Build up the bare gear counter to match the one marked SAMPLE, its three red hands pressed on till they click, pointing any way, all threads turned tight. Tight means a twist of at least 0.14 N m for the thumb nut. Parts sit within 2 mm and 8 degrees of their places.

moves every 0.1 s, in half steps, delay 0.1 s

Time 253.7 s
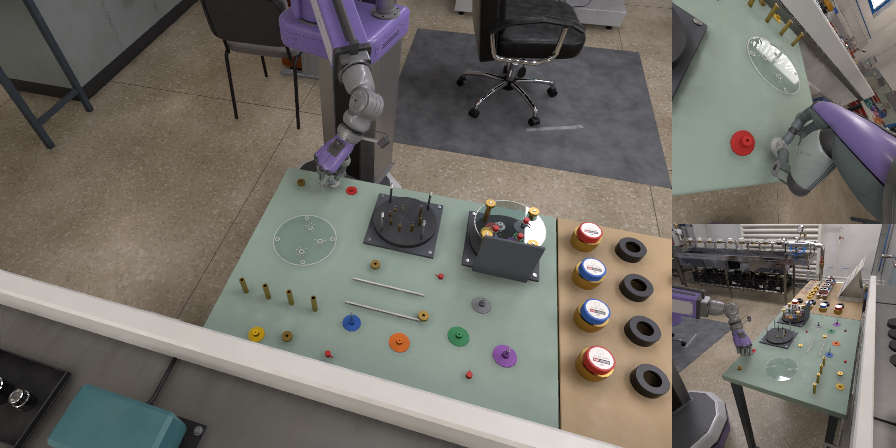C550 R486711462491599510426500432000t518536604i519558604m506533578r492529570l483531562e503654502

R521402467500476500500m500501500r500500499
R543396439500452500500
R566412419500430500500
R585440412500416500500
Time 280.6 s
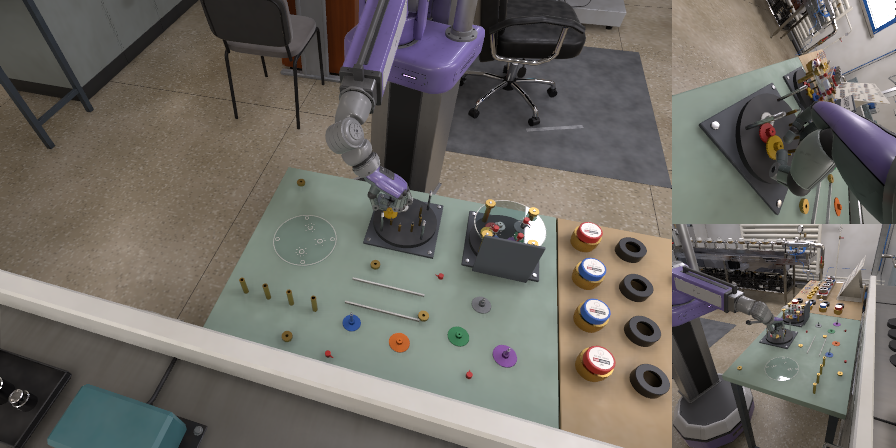C550 R521703427496596473599500487000t518534604i518561604m507533578r491530570l482531562e502649464

R480398453505534497500m500502505l501500505
R468398418510556495500m500503505r500501503l500500505
R459420389511578494500m500501503r500501503l500500505
R452448373511588491500m500501503r500501503l500501504
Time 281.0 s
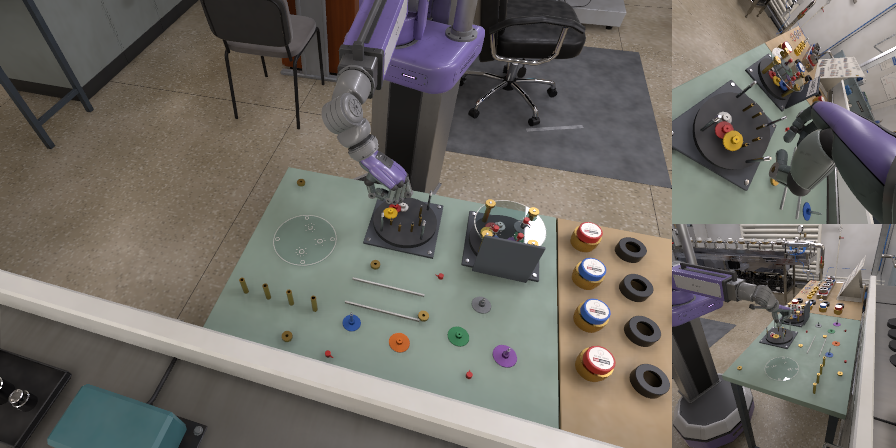C550 R517683415492598480592500460000t518534604i519562604m507535583r491531575l482531566e501634459

R449480367509592489500
R445500366508594488500m500501503r500500501
R445532366505596488500l500500502
R445560366503596487500
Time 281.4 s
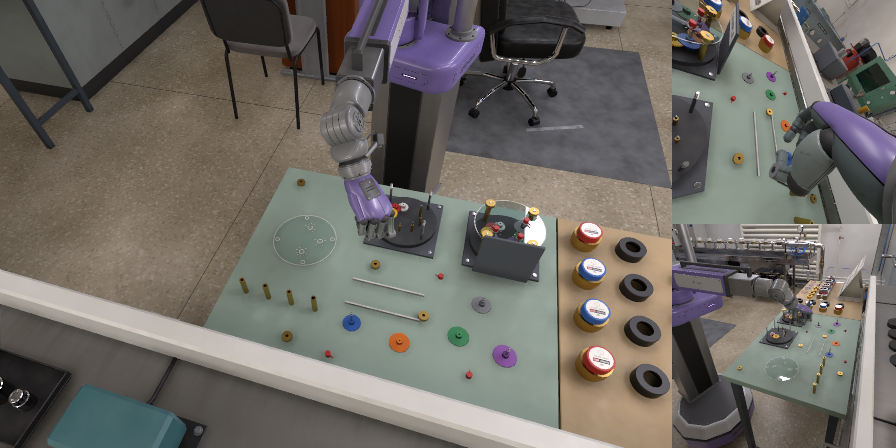C550 R507681390491599494551500414001t518533604i519562604m507536586r491532578l482532569e500629442

R448582372502592489500
R451590383499584489500
R463574409497566492500
R475548444497544495500
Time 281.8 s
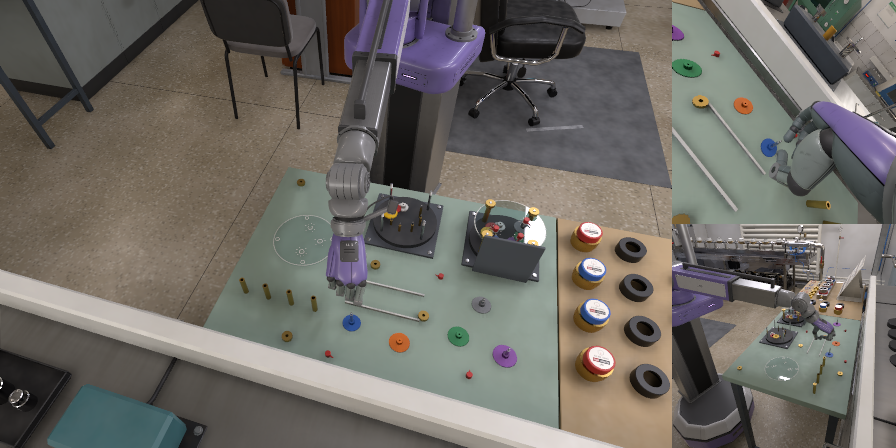C550 R497697365499600501493501400001t518534604i519562604m507536587r491532578l481532571e501641420

R488522474498522499500
R495508490
hold
hold
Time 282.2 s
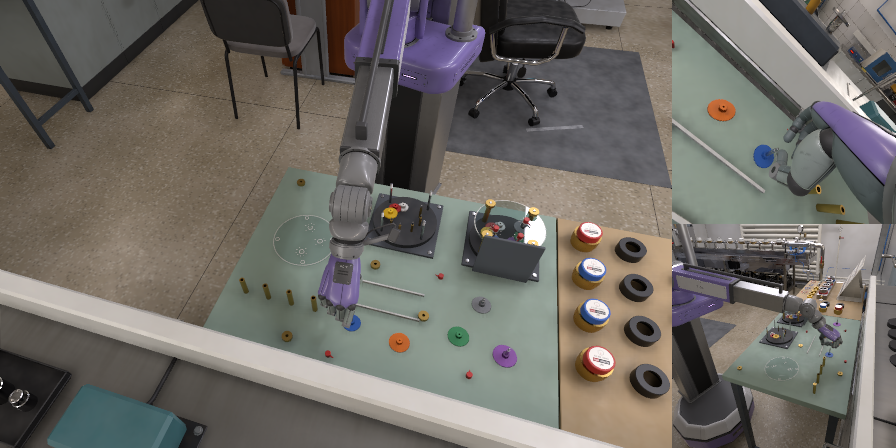C550 R495702359500600501479501402001t518534604i519562604m507536587r491532578l481532571e502647412

R500506503
R500516503
R500524503
R499526502
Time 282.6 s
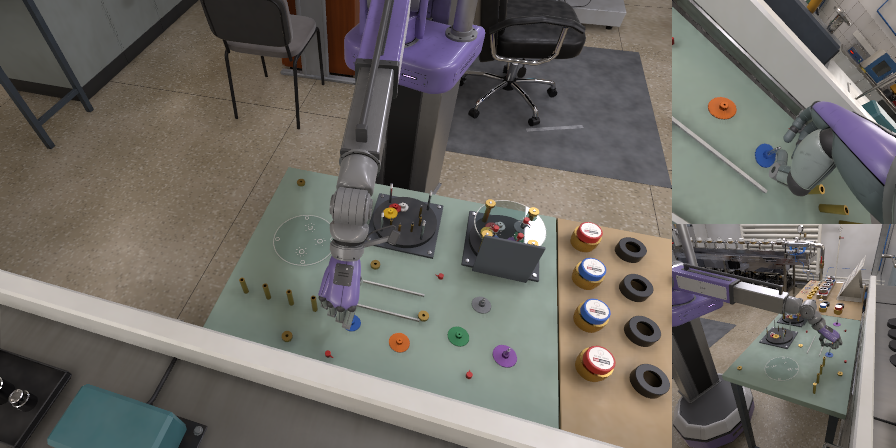C550 R495704359500600500479500402001t518534604i519562604m507536587r491532578l481532571e502649412

R499524502
R499518502
R500510503
R500504503
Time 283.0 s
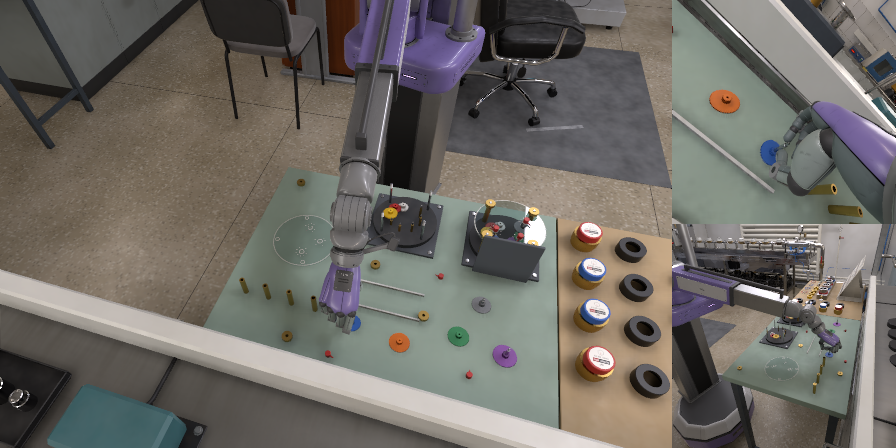C550 R495709359500600500479500402001t518534604i519562604m507536587r491532578l481532571e502653412

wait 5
R500496503
hold
R500496503
hold
hold
Rt499504500i500497500
Rt499505500i500496500
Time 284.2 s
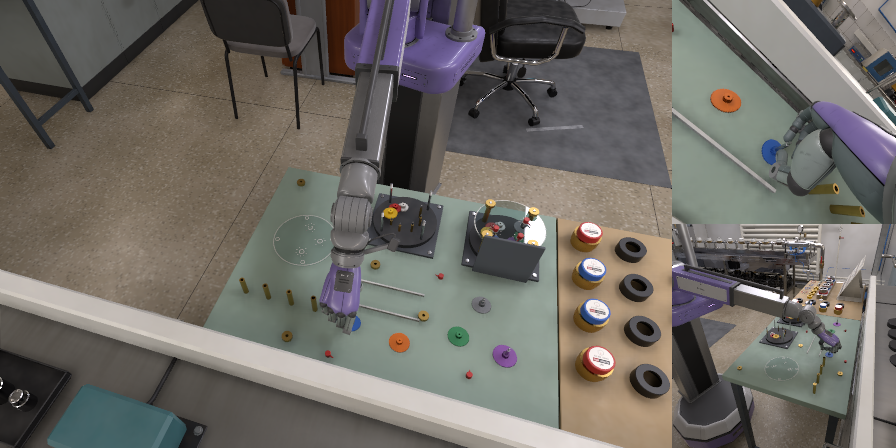C550 R495709359500600500479500402001t518534604i519562604m507536587r491532578l481532571e502654412

Ri500496500
Ri501495499
Ri501495499
Ri500499499
